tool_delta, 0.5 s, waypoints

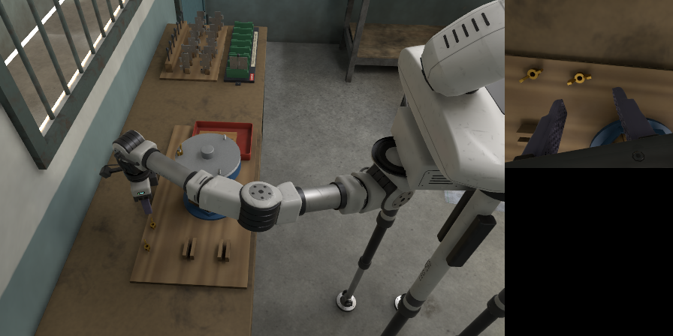R -298 895 700, 0 100 0, -27 0 96, 53. Camera 1829, 1 73 68, 100 -1 0

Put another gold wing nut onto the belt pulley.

R501485548500500492500
